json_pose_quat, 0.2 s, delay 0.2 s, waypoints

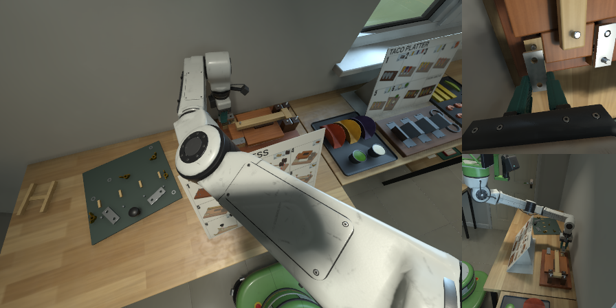R 937 80 101, 0 0 -100, -100 0 0, 27. Base. Head -17 63. Camera 503 177 619, 43 -13 -89, -29 -96 0
{"arm": {"position": [0.937, 0.080, 0.101], "rotation": [0.001, 0.708, -0.706, -0.001], "gripper": 0.027}, "base": [0.000, 0.000, 0.000], "head": [-0.299, 1.100]}

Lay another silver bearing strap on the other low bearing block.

{"arm": {"position": [0.937, 0.068, 0.096], "rotation": [0.004, 0.706, -0.708, -0.001], "gripper": 0.017}, "base": [0.000, 0.001, 0.000], "head": [-0.298, 1.100]}
